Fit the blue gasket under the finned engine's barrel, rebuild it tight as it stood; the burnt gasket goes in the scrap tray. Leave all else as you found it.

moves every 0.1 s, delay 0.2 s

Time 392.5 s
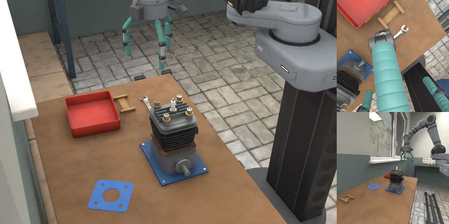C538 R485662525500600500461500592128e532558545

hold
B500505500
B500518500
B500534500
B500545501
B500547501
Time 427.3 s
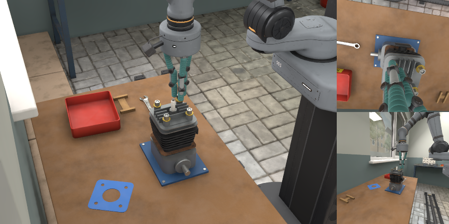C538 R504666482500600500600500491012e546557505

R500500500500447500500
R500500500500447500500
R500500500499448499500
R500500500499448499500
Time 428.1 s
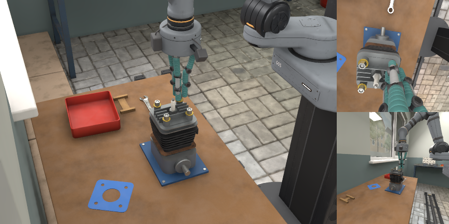C538 R504665482500600500506500600012e544558509

R500500501500448499500
R500500500500447499500
R500500500500447500500
R500500501500448500500
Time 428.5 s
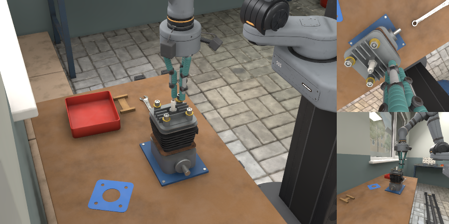C538 R504665482500600500432500573012e544558511

R500500501500448499500
R500500501500448499500
R500500501500447500500
R500499501500459500500
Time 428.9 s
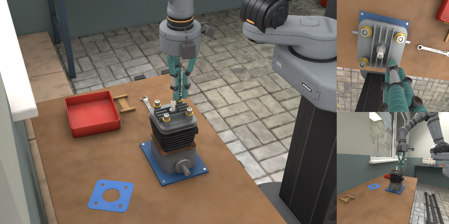C538 R504665482500600500400500503012e543559512

R500497500500481500500
R500497500
R500498500
R500499500500500500500
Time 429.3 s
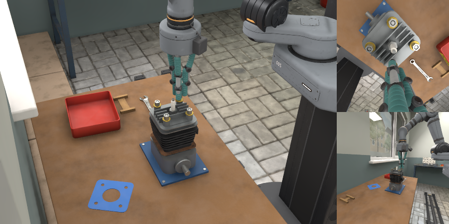C538 R504664482500600500406500466012e543559513

hold
hold
R500490500
R500480497500502500500
R502477484500510500500
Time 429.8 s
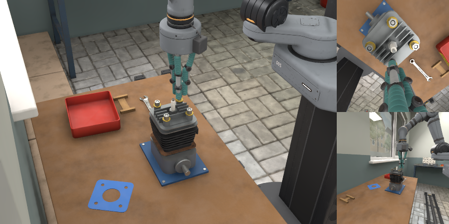C538 R504664482500600500406500466012e544559514

R504480468501520500500
R505490454501528500500
R506502446501532500500
R507512446500534500500
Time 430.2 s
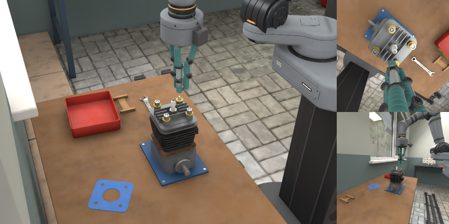C538 R505654473500600500401500487012e545558507

R506520449499535501500
R505530456499535501500
R504539464499535501500
R503546471498535501500e487519470
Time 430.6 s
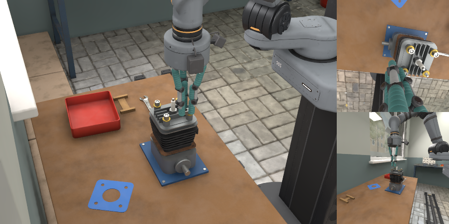C538 R508661450501600501407500538012e541563488

R503549476498534501500e486522472
R503550478498534501500
R503551478499534501500
R502552480499534501500
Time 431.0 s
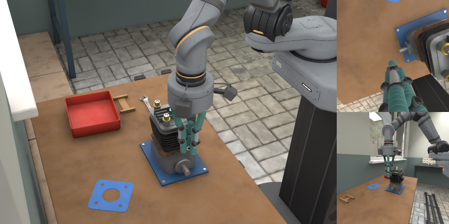C538 R510681438501600501439500579012e535573474

R502550484499532501500
R500541491499521501500
R500531497499509501500
R500521500499503501500
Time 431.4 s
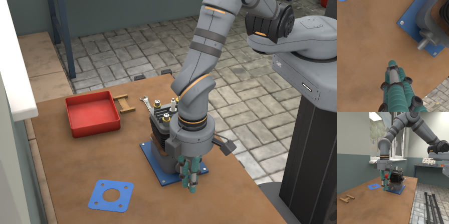C538 R511703430501600501483499599012e531586461

R500514500
R500507500
hold
hold
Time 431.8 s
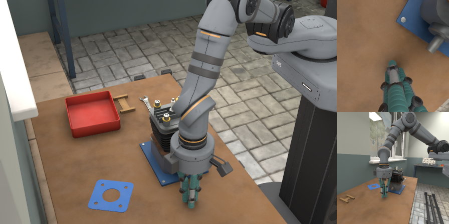C538 R511712429500600500488500599012e529590459

R500501500500500500514
hold
hold
R500500501
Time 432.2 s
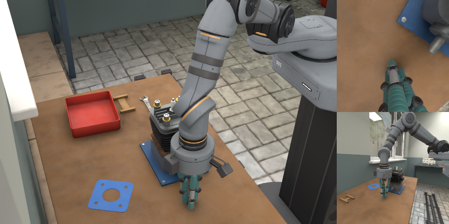C538 R511712429500600500488500599017e529590459

hold
hold
R500494500
R500483500
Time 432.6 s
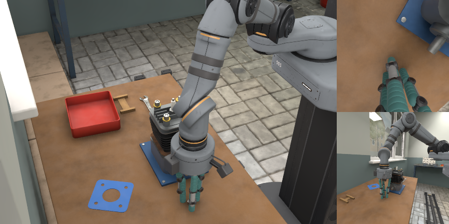C538 R511712429500600500488500599026e529590459

R499470502500509500500
R497458507500523500500
R494452512500533500500
R492452516500539500500
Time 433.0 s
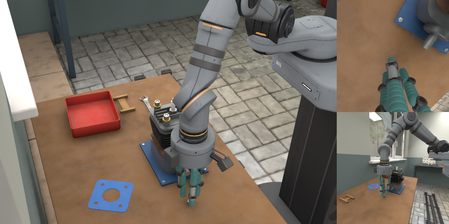C538 R511702430500600500498500600026e532581464

R491453518501542499500
R491452519501543499500
R491452519501543500500
R491453521501543500500
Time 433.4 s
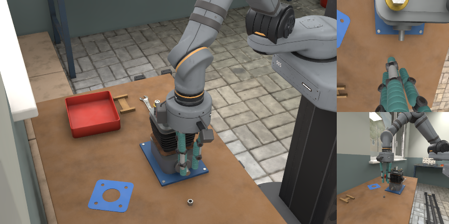C538 R507681437500600499554501584026e536569476

R488458526501544499500
R483467534501544499500
R481480538501541500500
R482491537501536500500
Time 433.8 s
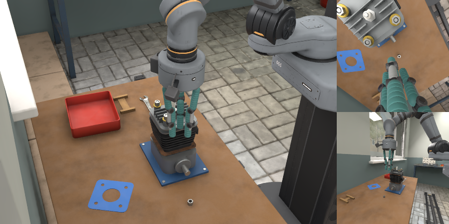C538 R501660450500600499597501526026e540562488

R488504526501525499500
R494518512501511500500
R499523502501503500500
R500519499
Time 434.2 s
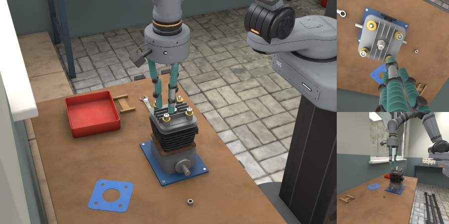C538 R496659461500600499599500488026e538561493

R500511500500500500474
R500504501
hold
hold
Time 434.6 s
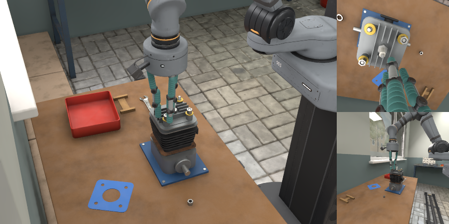C538 R496666461500600500599500487024e536563492

R500500500
hold
hold
hold
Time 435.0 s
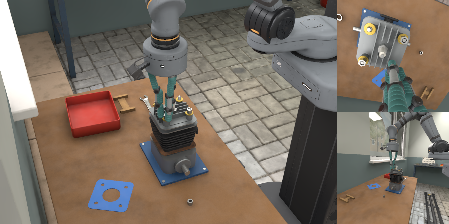C538 R496666461500600499599500487012e536563492

hold
hold
R500500500500478500500e498502504
R500500500500456500500
R500500500500449500500
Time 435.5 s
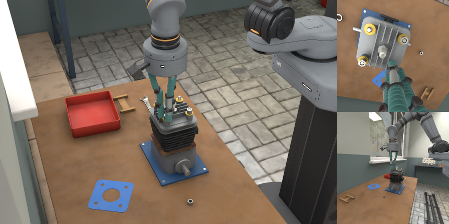C538 R496666461500600500600500500012e536563492

R500500500500449500500
R500500500500449500500
R500500500500449500500
R500500500500449500500
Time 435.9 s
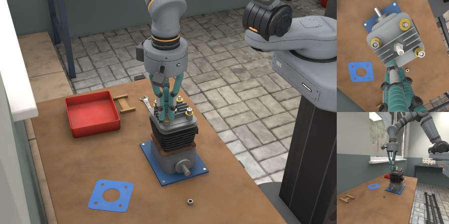C538 R496666461500600500571500571012e535564494

R500500500500450499500
R500500500500450499500
R500500500499449499500
R500500500499449500500
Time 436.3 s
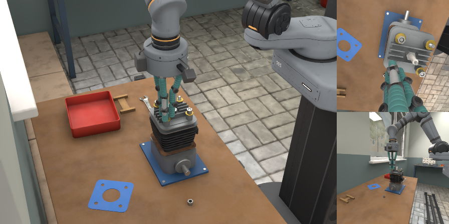C538 R496666461500600500502500600012e535564495

R500500500500449500500
R500500500500449500500
R500500500500449500500
R500500500500449499500
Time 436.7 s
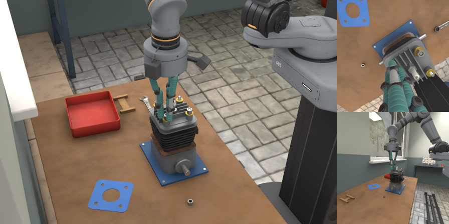C538 R496666461500600500431500572012e535565496

R500500500500449499500
R500500500500449500500
R500500500500449500500
R500500500500449500500
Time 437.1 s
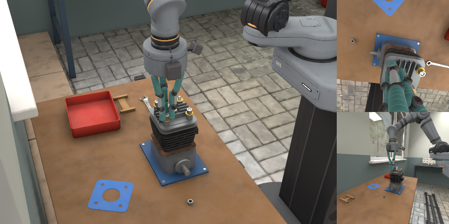C538 R496666461500600500400500503012e534565496

R500500500500449500500
R500500500500449500500
R500500500500449500500
R500500500500449500500
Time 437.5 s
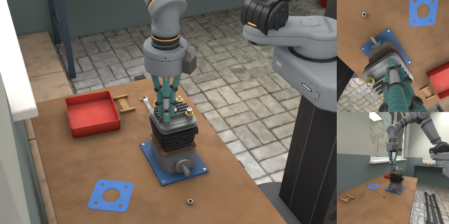C538 R496666461500600500427500432012e534566497

R500500500500453500500
R500500500500471500500
R500500500500490500500
hold
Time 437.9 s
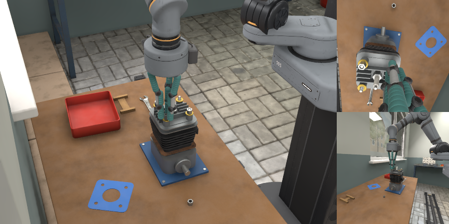C538 R496666461499600500482500402012e534566498

hold
R500500500500500500510
R500500500500500500509
hold
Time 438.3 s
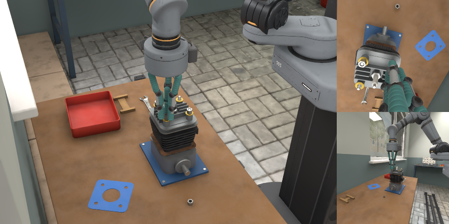C538 R496666461499600500483500401014e534566498

hold
R500500500500512500500
R500500500500533500500
R500500500500548500500
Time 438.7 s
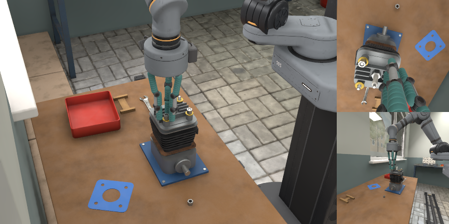C538 R496666461499600500476500403021e534566498

R500500500500553500500e499501501
R500500500500553500500
R500500501500553500500
R500500500500553500500
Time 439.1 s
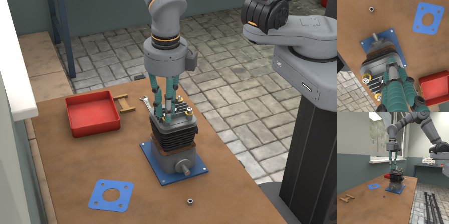C538 R496666461500600500415500447021e534566497

R500500500500553500500
R500500500500553500500
R500500500500553500500
R500500499500552501500
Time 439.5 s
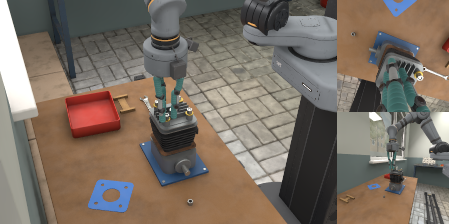C538 R496666461501600500406501534021e534565497

R500500500501552501500
R500500500500553500500
R500500500500553500500
R500500500500553500500
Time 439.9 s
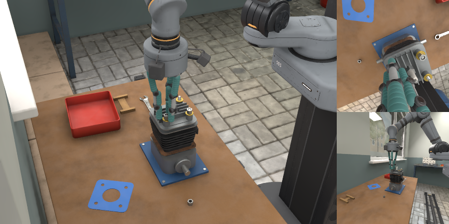C538 R496666461500600500450500587021e534565496

R500500500500553500500
R500500500500553500500
R500500500501552501500e501499499
R500500500501552501500
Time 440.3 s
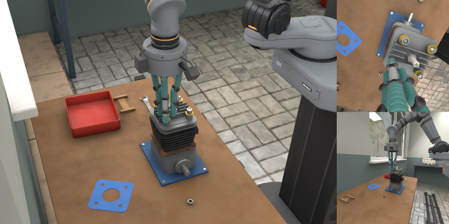C538 R496666461501600499528500596021e535564494

R500500500500553500500
R500500500500553500500
R500500500500553500500
R500500500500553500500
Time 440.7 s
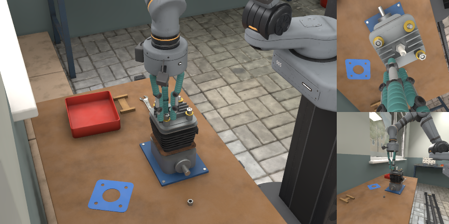C538 R496666461500600500589500546021e535563494

R500500500501553501500
R500500500501552501500
R501500499500552500500
R500500500500541500500
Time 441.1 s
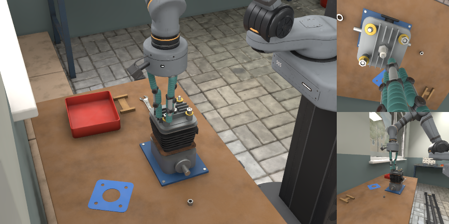C538 R496666461500600500595500468021e536562492

R500500501501520500500
R500500500
hold
R500500500500499500479
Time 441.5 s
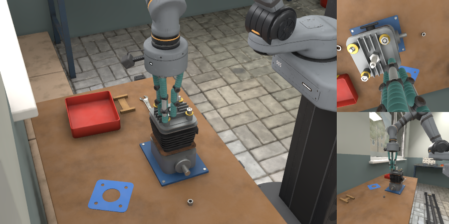C538 R496666461500600500576500435021e537562491

hold
hold
hold
hold
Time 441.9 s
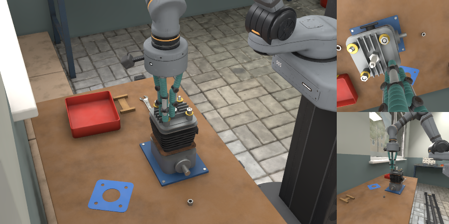C538 R496666461500600500577500436013e537562490

hold
R500500500500488500500
R500500500500467500500
R500500500500452500500
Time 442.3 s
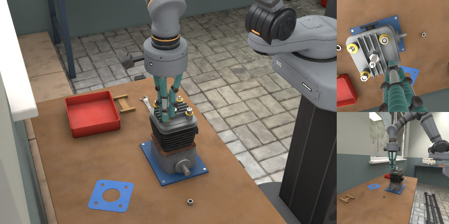C538 R496666461500600500581500442012e537562491

R500500500500448500500
R500500500499447500500
R500500500499447499500
R500500500500447499500
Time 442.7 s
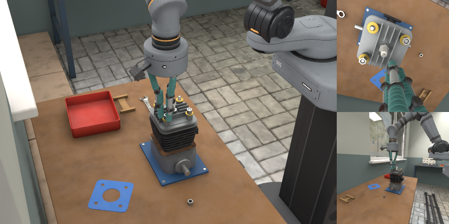C538 R496666461500600500599500514012e536563492

R500500500500447500500
R500500500500448500500
R500500500500448500500e498503507
R500500500499447500500
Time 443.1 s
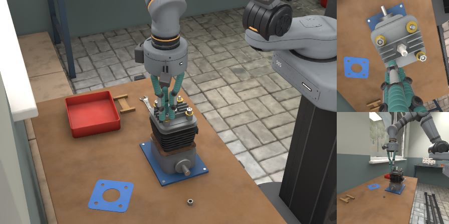C538 R496666461500600500559500581012e535563493

R500500500499447499500
R500500500500447499500
R500500500500447500500
R500500500500447500500
